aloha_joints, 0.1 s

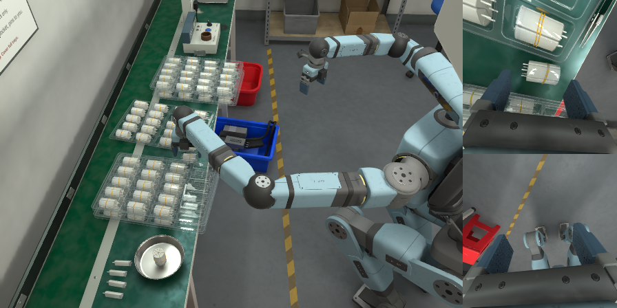R joints 97 8 -80 82 -85 101 -105, 588 49 134, 0 0 -100, 0 -100 0, 94. L joints 99 59 -97 63 94 -93 -41, 682 624 57, 0 0 -100, -71 -71 0, 82. Torso joints 7. Camera -209 1147 1119, 53 -44 -73, -65 -76 -1
[1.731, 1.022, -1.690, 1.100, 1.632, -1.629, -0.711, 0.87, 1.690, 0.138, -1.402, 1.423, -1.479, 1.771, -1.838, 1.00, 0.007]

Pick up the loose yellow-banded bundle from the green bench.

[1.703, 1.027, -1.687, 1.107, 1.628, -1.602, -0.708, 0.87, 1.690, 0.139, -1.402, 1.423, -1.479, 1.771, -1.838, 1.00, 0.007]
